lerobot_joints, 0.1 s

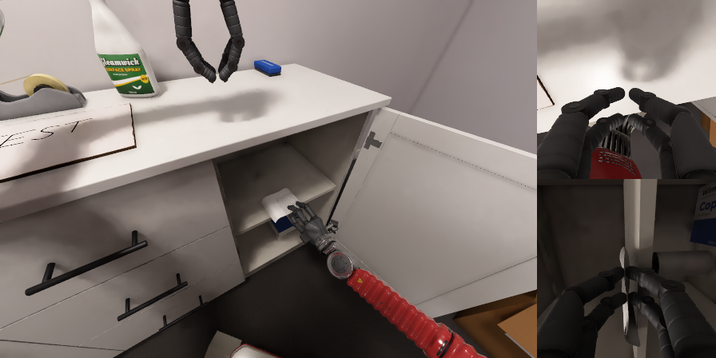R joints 53 26 -65 88 -91 -12 -52, 659 40 461, 71 70 -6, -4 -4 -100, 0, tips 18 -9 147, 18 6 148, -18 8 148, -18 -7 148. L joints 147 38 -84 88 -64 115 -3, 563 207 920, 0 0 -100, 49 -87 0, 4, tips 18 10 147, 18 -10 147, -18 -10 147, -18 10 147. Torso joints 87. Head 16 44. Camera 247 23 1001, 69 20 -70, 28 -96 0
{"right_j1.pos": 52.8, "right_j2.pos": 26.1, "right_j3.pos": -65.0, "right_j4.pos": 88.4, "right_j5.pos": -90.7, "right_j6.pos": -12.1, "right_j7.pos": -52.2, "right_grip.pos": 0, "right_thumb_x.pos": 18.4, "right_thumb_y.pos": -9.0, "right_thumb_z.pos": 147.5, "right_index_x.pos": 18.4, "right_index_y.pos": 6.1, "right_index_z.pos": 148.2, "right_middle_x.pos": -18.4, "right_middle_y.pos": 8.4, "right_middle_z.pos": 147.7, "right_ring_x.pos": -18.4, "right_ring_y.pos": -6.9, "right_ring_z.pos": 147.8, "left_j1.pos": 147.4, "left_j2.pos": 37.9, "left_j3.pos": -84.0, "left_j4.pos": 88.0, "left_j5.pos": -63.8, "left_j6.pos": 115.1, "left_j7.pos": -3.0, "left_grip.pos": 3, "left_thumb_x.pos": 18.0, "left_thumb_y.pos": 9.9, "left_thumb_z.pos": 147.1, "left_index_x.pos": 18.4, "left_index_y.pos": -9.9, "left_index_z.pos": 146.9, "left_middle_x.pos": -18.4, "left_middle_y.pos": -10.1, "left_middle_z.pos": 146.6, "left_ring_x.pos": -18.4, "left_ring_y.pos": 10.2, "left_ring_z.pos": 146.6, "t1.pos": 87.2, "pan.pos": 16.0, "tilt.pos": 44.1}

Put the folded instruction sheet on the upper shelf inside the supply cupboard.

{"right_j1.pos": 55.8, "right_j2.pos": 26.9, "right_j3.pos": -69.0, "right_j4.pos": 85.1, "right_j5.pos": -98.8, "right_j6.pos": -15.0, "right_j7.pos": -40.8, "right_grip.pos": 0, "right_thumb_x.pos": 18.4, "right_thumb_y.pos": 7.7, "right_thumb_z.pos": 139.6, "right_index_x.pos": 18.4, "right_index_y.pos": -19.5, "right_index_z.pos": 134.3, "right_middle_x.pos": -18.4, "right_middle_y.pos": -16.4, "right_middle_z.pos": 134.9, "right_ring_x.pos": -18.4, "right_ring_y.pos": 17.1, "right_ring_z.pos": 134.8, "left_j1.pos": 147.4, "left_j2.pos": 37.9, "left_j3.pos": -84.0, "left_j4.pos": 88.0, "left_j5.pos": -63.8, "left_j6.pos": 115.1, "left_j7.pos": -3.0, "left_grip.pos": 3, "left_thumb_x.pos": 17.9, "left_thumb_y.pos": 10.4, "left_thumb_z.pos": 147.2, "left_index_x.pos": 18.4, "left_index_y.pos": -9.3, "left_index_z.pos": 146.6, "left_middle_x.pos": -18.4, "left_middle_y.pos": -10.2, "left_middle_z.pos": 146.5, "left_ring_x.pos": -18.4, "left_ring_y.pos": 10.2, "left_ring_z.pos": 146.9, "t1.pos": 87.2, "pan.pos": 16.0, "tilt.pos": 44.1}
